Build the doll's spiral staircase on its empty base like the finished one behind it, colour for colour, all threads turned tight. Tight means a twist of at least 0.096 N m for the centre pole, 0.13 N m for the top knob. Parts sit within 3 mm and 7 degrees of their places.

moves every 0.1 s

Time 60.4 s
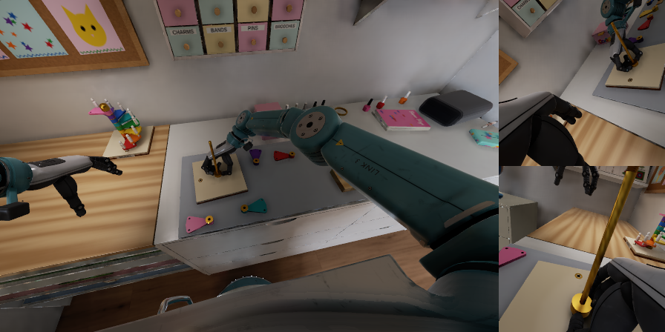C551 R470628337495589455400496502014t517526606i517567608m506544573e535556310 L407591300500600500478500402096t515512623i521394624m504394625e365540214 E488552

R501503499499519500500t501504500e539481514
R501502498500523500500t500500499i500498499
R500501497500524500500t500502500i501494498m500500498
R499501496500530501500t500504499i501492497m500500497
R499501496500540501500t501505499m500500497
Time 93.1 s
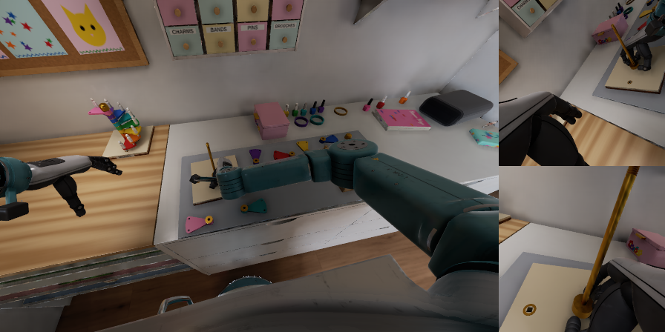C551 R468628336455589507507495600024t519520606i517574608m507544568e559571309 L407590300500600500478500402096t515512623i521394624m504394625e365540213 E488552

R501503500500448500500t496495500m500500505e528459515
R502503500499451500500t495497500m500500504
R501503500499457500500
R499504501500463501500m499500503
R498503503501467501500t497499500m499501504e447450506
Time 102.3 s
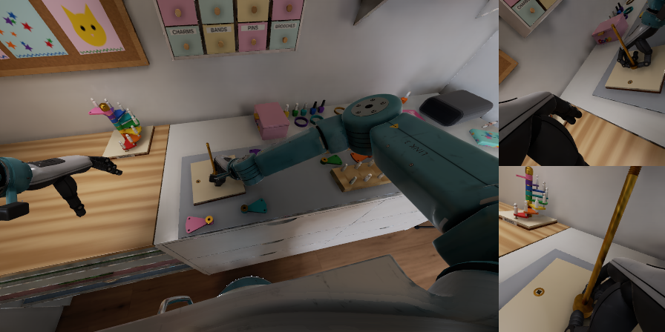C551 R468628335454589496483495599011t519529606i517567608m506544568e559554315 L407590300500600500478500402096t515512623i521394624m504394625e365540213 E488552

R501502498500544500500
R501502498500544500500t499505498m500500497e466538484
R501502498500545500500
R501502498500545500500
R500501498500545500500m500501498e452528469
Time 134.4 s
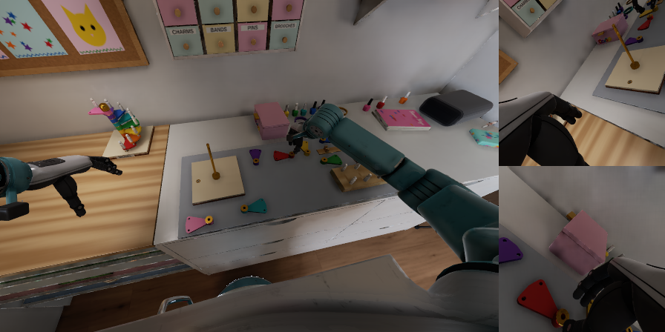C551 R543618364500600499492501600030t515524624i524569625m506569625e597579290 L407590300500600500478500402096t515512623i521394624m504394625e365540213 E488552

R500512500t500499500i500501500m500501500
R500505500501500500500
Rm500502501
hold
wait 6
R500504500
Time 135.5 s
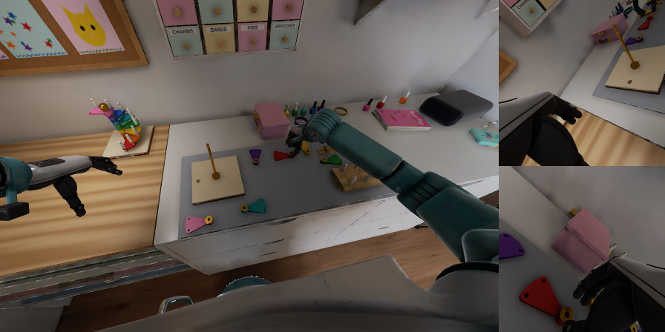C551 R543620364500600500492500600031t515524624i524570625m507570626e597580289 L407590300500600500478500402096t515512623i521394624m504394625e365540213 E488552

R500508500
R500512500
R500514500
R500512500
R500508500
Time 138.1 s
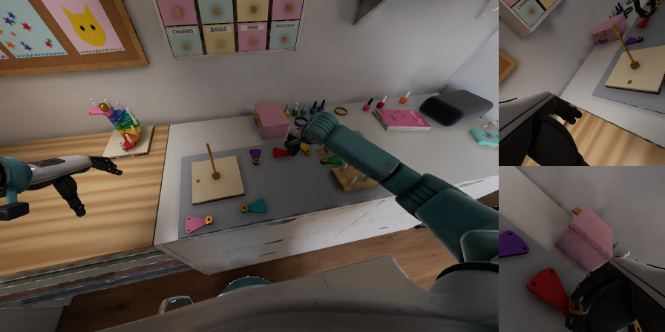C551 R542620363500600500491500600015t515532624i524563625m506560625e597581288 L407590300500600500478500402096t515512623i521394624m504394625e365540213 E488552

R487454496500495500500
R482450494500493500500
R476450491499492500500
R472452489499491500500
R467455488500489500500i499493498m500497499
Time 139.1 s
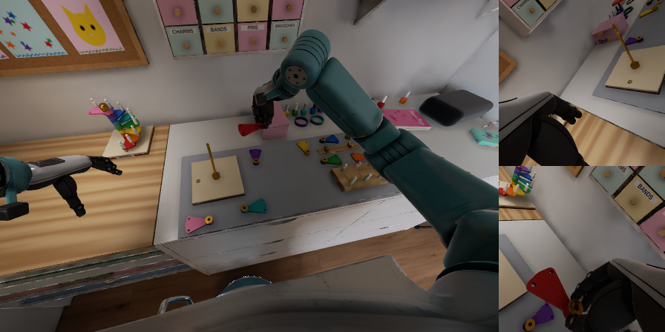C551 R507576350501600500457500590015t515532624i524563625m506560625e578567307 L407590300500600500478500402096t515512623i521394624m504394625e365540213 E488552

R451479481499489500500
R450483481500490500500e462486511
R451487482500491501500
R455492483500492501500
R460496484500494500500i498493498m501498500e471492503
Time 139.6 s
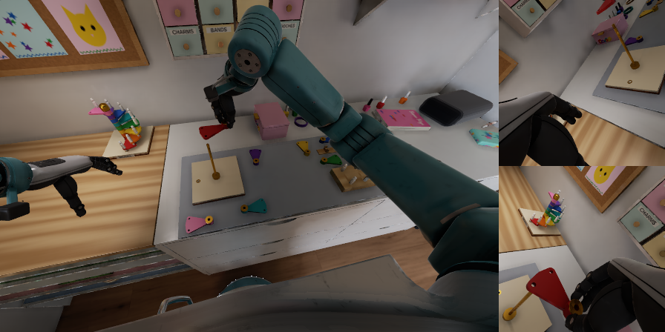C551 R484569341501600500443501582015t515532624i524563625m506560625e558561313 L407591300500600500478500402096t515512623i521394624m504394625e365540214 E488552

R465500486500496500500e480486504
R472503489500497501500e488485504
R478505492500498501500e492487503
R484509494e496491502
R490511497e500492502
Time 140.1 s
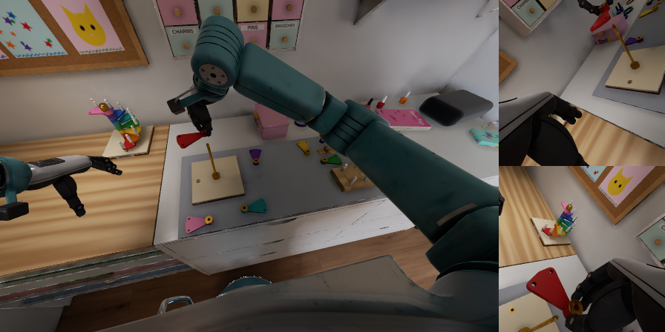C551 R469572335501600500439501579015t515532624i524563625m507561625e550554314 L407590300500600500478500402096t515512623i521394624m504394625e365540213 E488552

R495511498
R499508499
hold
hold
hold
R501502500500499500500
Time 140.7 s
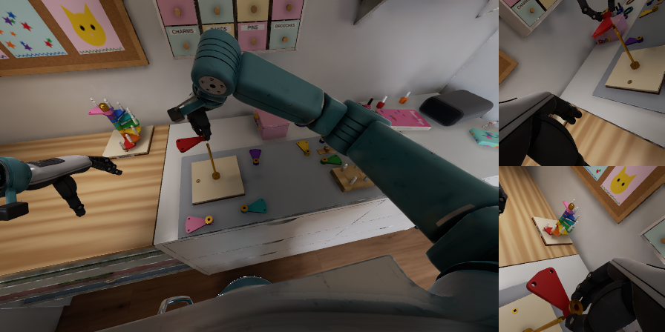C551 R469575335501600500439500579015t515532624i524563625m507561625e551554314 L407590300500600500478500402096t515512623i521394624m504394625e365540213 E488552

R501504501500498501500
R502507501501498503500
R504509501501498503500
R504509500501498503500
R503507500500498503500
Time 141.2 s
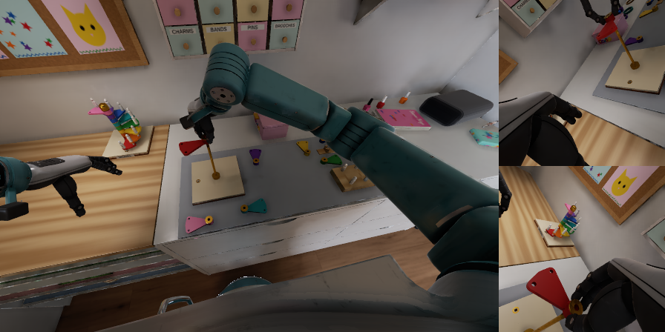C551 R470578335497600501436497577015t515532624i524563625m507561625e555558314 L407590300500600500478500402096t515512623i521394624m504394625e365540213 E488552

R501506501
R500506500
R500508500
R500508500
R500508500
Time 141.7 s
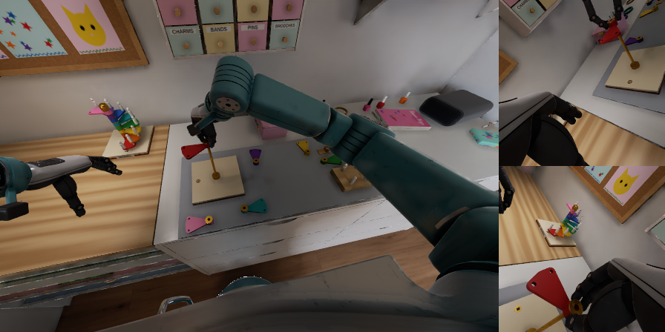C551 R470582336495600501436496576015t515532624i524563625m507561625e557561313 L407590300500600500478500402096t515512623i521394624m504394625e365540213 E488552

R500507500
hold
R500501500
hold
hold
R500501500501500499500
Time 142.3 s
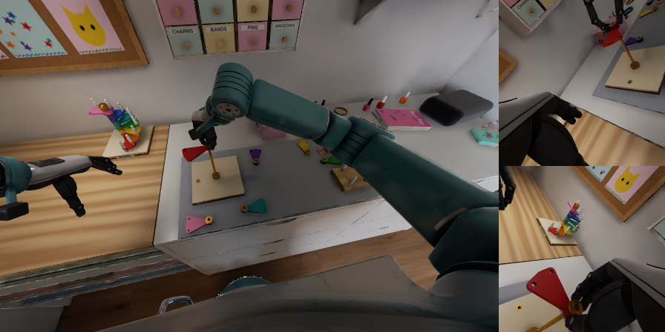C551 R470584336495600501436496577015t515532624i524563625m507561625e557562312 L407590300500600500478500402096t515512623i521394624m504394625e365540213 E488552

R500504500501500498500
R499509499502500498500
R499514499502500498500
R500518500500500500500
R501521501497499502500
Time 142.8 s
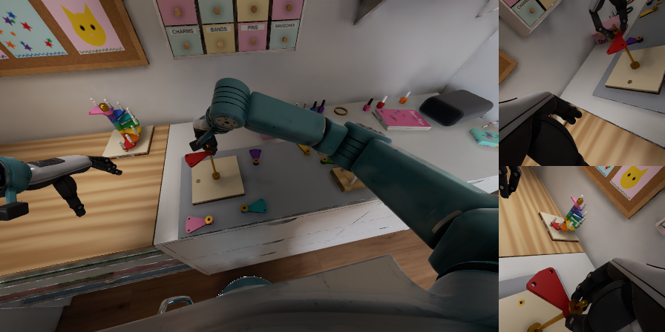C551 R470591336497600502436497576015t515532624i524563625m507561625e557564312 L407590300500600500478500402096t515512623i521394624m504394625e365540213 E488552

R502524501494499506500
R502524502492499510500
R502524502490499513500
R502525502489499513500e519517489
R502525501491500511500t502508498i499493498
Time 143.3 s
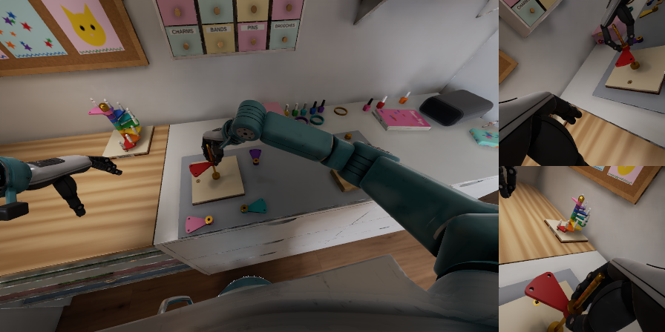C551 R470604336479597485435497576015t515532624i524563625m507561625e565574307 L406590300500600500478500402096t515512623i521394624m504394625e365540213 E488552

R502526501494500508500
R501527500497500504500t502506498i499494498m499498499
R500527500
R500523500t502507498
R500518500
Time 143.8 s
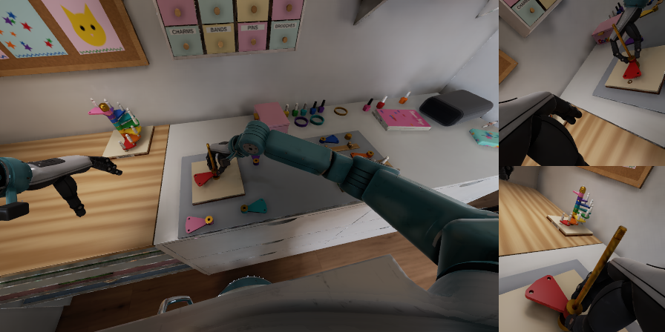C551 R470617336474595482435497576015t515531624i524563625m506560625e567581302 L407590300500600500478500402096t515512623i521394624m504394625e365540213 E488552

R500512499
R500506499
R500502500
R500501500
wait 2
Rt500503499i500497499m500499500
R500500500t499500500i500500501m500500501
R501499500t500499500i500501500m500501500
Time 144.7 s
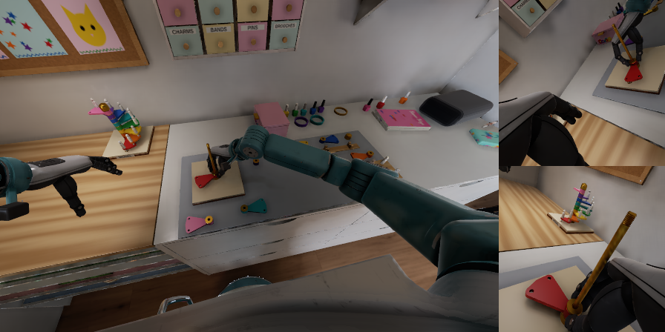C551 R470620336474595482435497576017t515531624i524564626m506560626e567582301 L407590300500600500478500402096t515512623i521394624m504394625e365540213 E488552

R501497500t500498500i500502500m500502500
R502492502t500498500i500502499m500503499
R503485503t500497500i500502500m500503500
R504475503t500493500i500506500m500509500
R504465502i500505500
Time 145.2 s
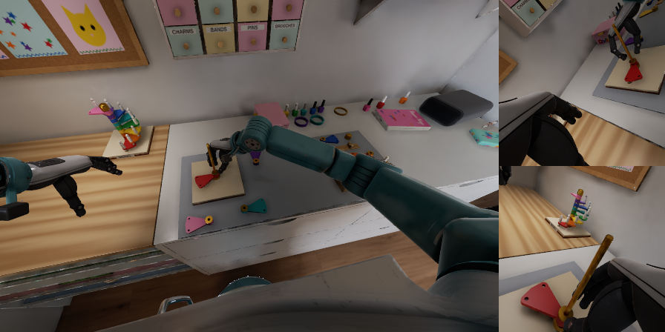C551 R472612337474595482435496576028t515525624i524569626m506567625e568579303 L407590300500600500478500402096t515512623i521394624m504394625e365540213 E488552

R503454502
R502447501e499475515
R502445500e499472516
R507447500500501499500
R519455500501502498500
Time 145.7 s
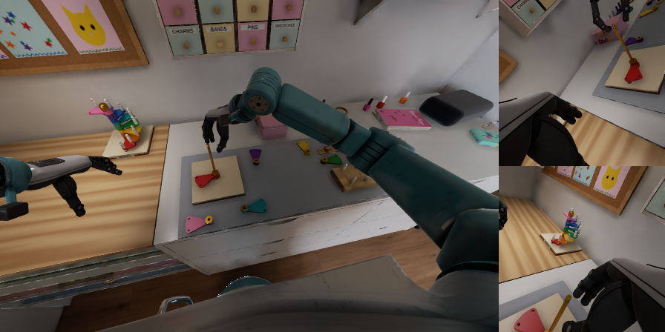C551 R475584337474595483436496577034t515523624i524571625m506571625e569567310 L407590300500600500478500402096t515512623i521394624m504394625e365540213 E488552

R533465501501502497500
R545479501501503497500
R553489502502504497500
R556495501502504496500
R556497501502504496500
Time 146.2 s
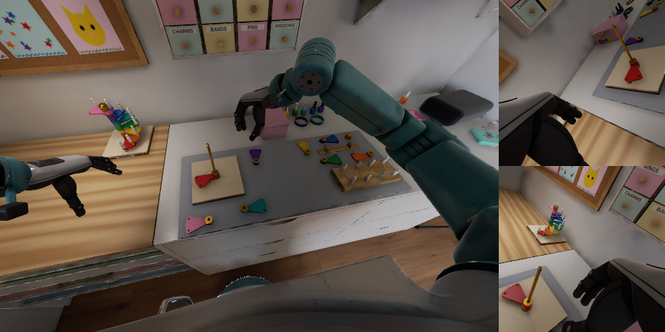C551 R501575338479597488441497581034t515523624i524571625m506571625e587561307 L407590300500600500478500402096t515512623i521394624m504394625e365540213 E488552

R556500501502505496500
R556502501502505495500
R556504502502505494500
R556505502502505495500e541485469
R556508501502505495500e539483466
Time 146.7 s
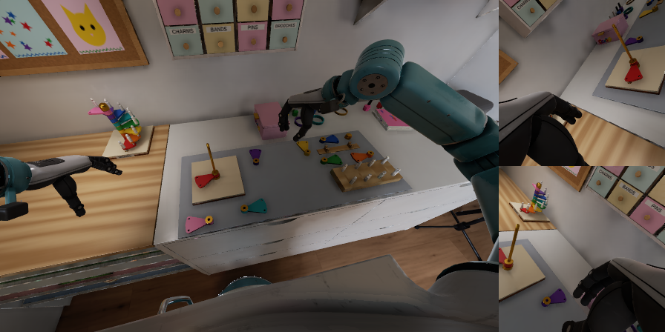C551 R531577339486599494449498586034t515523624i524571625m506571625e610556293 L407590300500600500478500402096t515512623i521394624m504394625e365540213 E488552

R555509501502505495500e535482464
R554511501501505495500e531481463
R554514502501505495500e528477462
R554518502502505495500
R552521501502505495500
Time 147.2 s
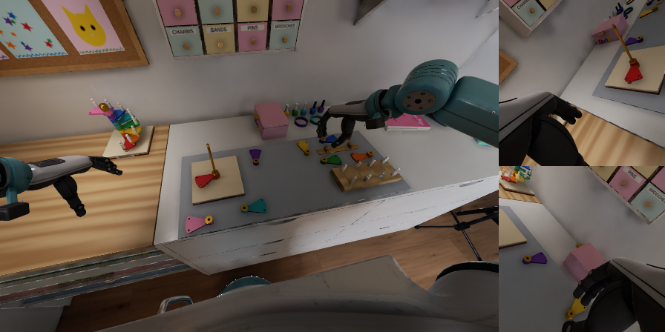C551 R560585340495600498457499590034t515523624i524571625m506571625e627545273 L407591300500600500478500402096t515512623i521394624m504394625e365540213 E488552

R549524501501504496500
R545527501501503497500
R539529501501503497500
R531530501500503497500
R522529501
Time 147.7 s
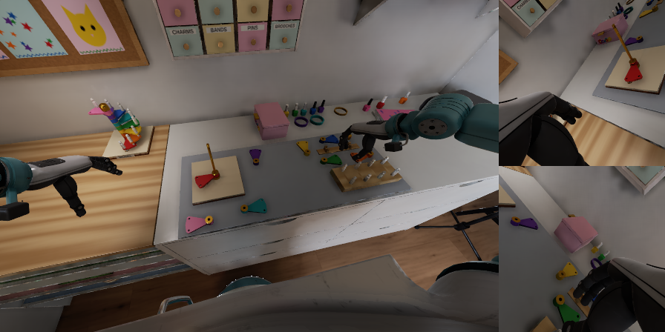C551 R581600341500600499462501592034t515523624i524571625m506571625e631534261 L406590300500600500478500402096t515512623i521394624m504394625e365540213 E488552

R514526501
R508521500
R504517500
R501510500
R500505500
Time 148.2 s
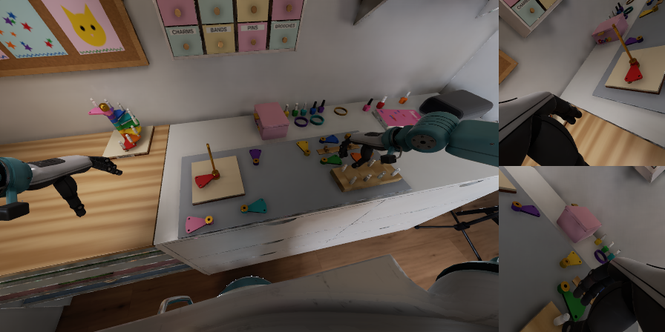C551 R584609341500600499462501592034t515523624i524571625m506571625e631536262 L406590300500600500478500402096t515512623i521394624m504394625e365540213 E488552

hold
hold
hold
R501502500501500500500t500505500i500495500m500495500
R501504500
R501506499i500495500m500495500
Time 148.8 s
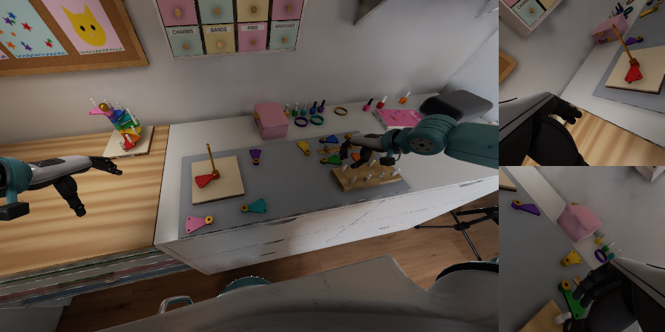C551 R585610341500600500462500592026t515526624i524567625m506567625e631536262 L407590300500600500478500402096t515512623i521394624m504394625e365540213 E488552

R501506500t500504500i500495500m500495500
R501508500t500503500i500495500m500495500
R500510500t500503500i500495500m500495500
R500513500t500504500i500495500m500495500
R500515500i500495500m500495500
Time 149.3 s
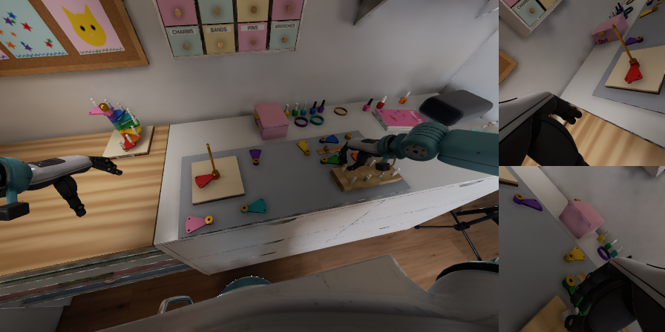C551 R585615341500600500462500592015t515530624i524561625m506560625e631538263 L407590300500600500478500402096t515512623i521394624m504394625e365540213 E488552

R500513500t500504500i500495500m500495500
R500509500t500504500i500494500m500495500
Rt500504500i500494500m500495500
R500501500t500504500i500494500m500495500
Rt500503499i499498499m500499499
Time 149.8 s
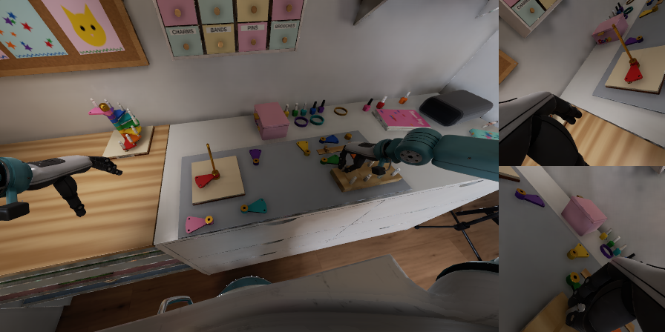C551 R585619341500600500462500592004t515534625i525554627m506553626e631540264 L407590300500600500478500402096t515512623i521394624m504394625e365540213 E488552

hold
hold
Ri500500499
hold
hold
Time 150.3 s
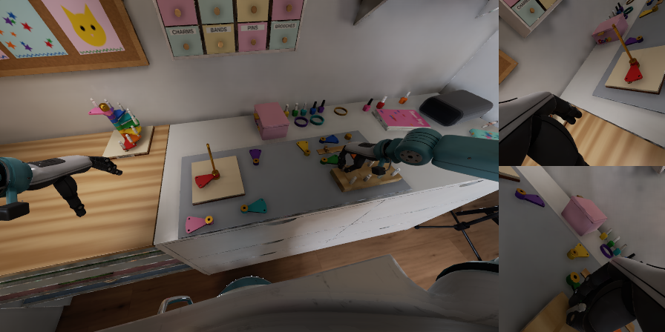C551 R585619341500600500462500592005t515535624i524555625m506555625e631540264 L407590300500600500478500402096t515512623i521394624m504394625e365540213 E488552

hold
hold
hold
hold
hold
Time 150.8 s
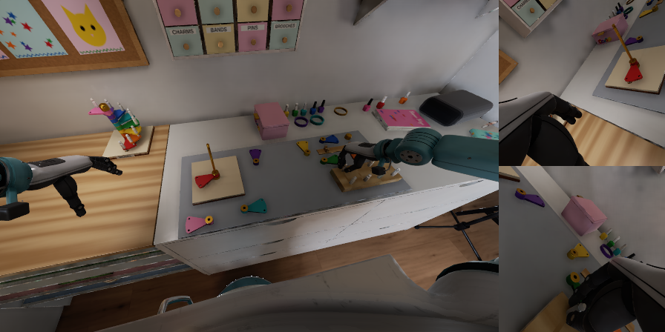C551 R585619341500600500462500592005t515535624i524555625m506555625e631540264 L407590300500600500478500402096t515512623i521394624m504394625e365540213 E488552

R500497500
R500492500
R498482500
R495472500
R490462499500498500500
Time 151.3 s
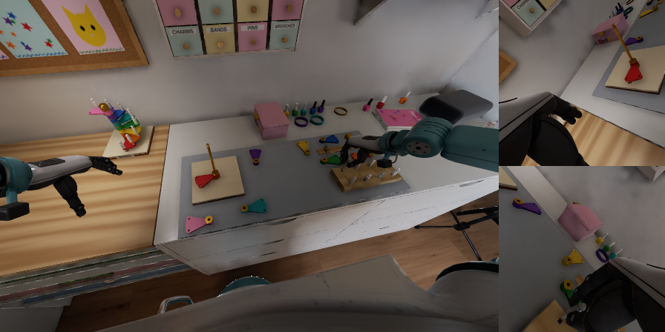C551 R584610341500600500462500592005t515535624i524555625m506555625e631537262 L407590300500600500478500402096t515512623i521394624m504394625e365540213 E488552

R484455499499497500500
R477452498499496500500
R470453498500495500500
R465457498500494500500
R461460497500494500500
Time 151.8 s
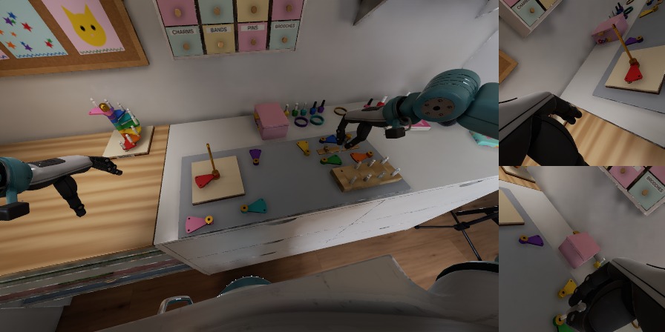C551 R569585340501600500453500588005t515535624i524555625m506555625e631537264 L407590300500600500478500402096t515512623i521394624m504394625e365540214 E488552

R457464497500494500500
R454468497500493500500e480525539
R452472497500493500500e474521544
R450475497500493500500e468517546
R448479497499492500500e462514547
